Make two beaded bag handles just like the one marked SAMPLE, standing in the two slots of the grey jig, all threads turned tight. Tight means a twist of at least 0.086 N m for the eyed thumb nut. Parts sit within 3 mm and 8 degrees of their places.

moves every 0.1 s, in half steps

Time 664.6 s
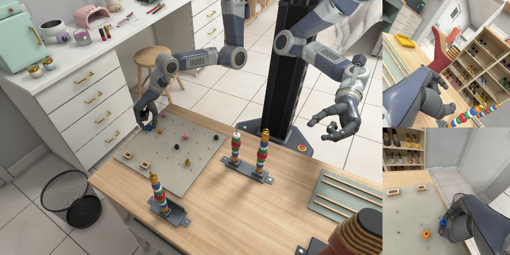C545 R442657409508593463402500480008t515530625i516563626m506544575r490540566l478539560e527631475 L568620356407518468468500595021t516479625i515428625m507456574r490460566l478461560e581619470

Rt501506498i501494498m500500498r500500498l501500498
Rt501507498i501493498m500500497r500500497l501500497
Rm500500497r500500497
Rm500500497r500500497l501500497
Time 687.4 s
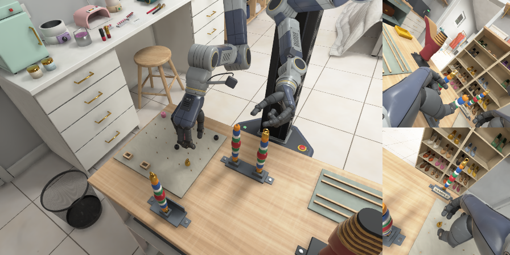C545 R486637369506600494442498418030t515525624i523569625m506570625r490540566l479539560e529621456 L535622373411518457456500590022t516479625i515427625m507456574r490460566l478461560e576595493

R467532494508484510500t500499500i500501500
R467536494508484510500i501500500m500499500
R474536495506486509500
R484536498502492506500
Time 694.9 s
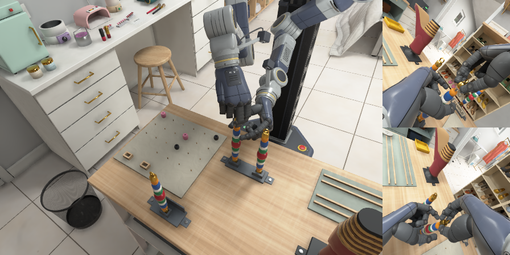C545 R517613364500600500518500402009t516534624i524557625m506558626r490542557l478542552e530610444 L518625365411518457457500590022t516479625i515427625m507456574r490460566l478461560e579610483

R501508502 Le494496500
R501508502 Le497498499
R503506501 Lt500495500i500503500
R503504501 Lt500494500i500504500
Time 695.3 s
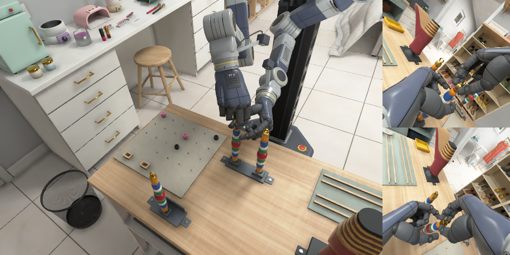C545 R517614364500600500518500402009t516534624i524557625m506558625r490543556l478542551e530611445 L518625365411518457456500590019t516476625i515429625m507456574r490460566l478461560e579609483

R501504502 Lt500494500i500504500
R501502502 Lt499494500i499504500
Lt499495500i499504500
Lt500495500i500505500
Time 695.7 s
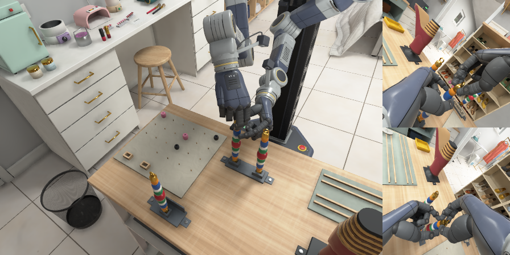C545 R517615364500600500518500402009t516534624i524557625m506558625r490543556l478542551e530612445 L518625365411518457456500590010t515469625i515434625m507456574r490460566l478461560e579609483

Lt500495500i501505500
Lt500499499i501505500
Lt500496498i500503499
R501498502500502500500 Lt501491497i501507498m500500499r500500498l501500499
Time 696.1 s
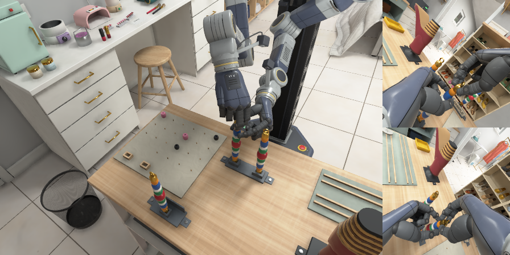C545 R517615364500600500518500402009t516534624i524557625m506558625r490543556l478542551e530612445 L518625365411518457456500590007t515468624i515437625m507456574r490460566l478461560e579609483

R501498502500512500500 L501500502t502485496i502512496m500500497r500500497l501500497
R501498502500526500500t499508498 Lt501484496i502513496r500500497
R501498502501540502500 L503500501t501486496m500500497r500500497l501500497
R501498502501552502500 Lm500500497r500500497
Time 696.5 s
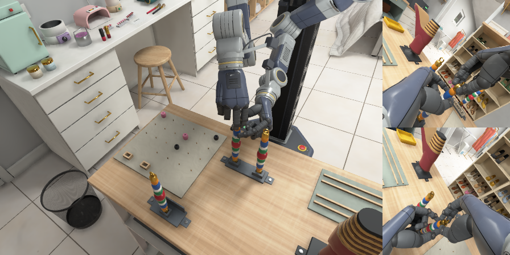C545 R517615364500600500494500400009t515533624i524557625m506558625r490543556l478542551e532613446 L518625365411518457457500590005t515467624i515437625m507456570r490460562l479461556e579609483

R503500501498558501500 Lm500500497r500500497l501499498
R501500502498558501500 Lm500500497r500500497l500500498
R501500502501558502500
R501500502500558500500 Lm500500497r500499497l500500498
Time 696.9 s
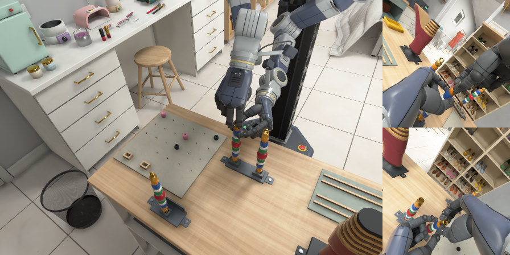C545 R517615364500600500451500413009t515533624i524557625m506558625r490543556l478542551e537613447 L518625365411517457457500590005t515467624i515437625m507456567r490460559l479461554e579609483

R501500502500556500500
R501500502500556500500e505484485 Lm500500497l500499498
R501500502500558500500e494480481
R501500502500558500500t500510497i499496498m500495498e491476478 Lm500499498r500499499l500499499
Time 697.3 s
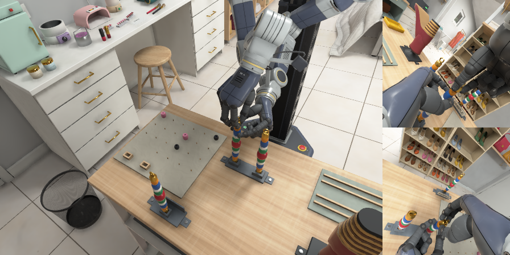C545 R517615364500600500419500442009t515533624i524557625m506558625r490543556l478542551e539610444 L518625365411517457457500590005t515467624i515437625m507456564r490459557l478460552e579609483

R501500502500558500500t500509498
R501500502500558500500t500510497e501466471
R501498502502558499500t500509497i499496499l500500499 Lr499499499l500499499
R499500503500558500500
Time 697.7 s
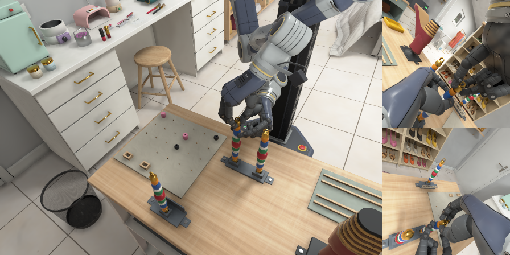C545 R517615364500600500401500483009t515533624i524557625m506558625r490543556l478542551e539603438 L518625365411517457457500590006t515467624i515438625m507455563r490458556l478459551e579609483

R501500502500556500500
R501498502500554500500
R501500502500544500500
R501500502500532500500t500507498i499497499m500496499
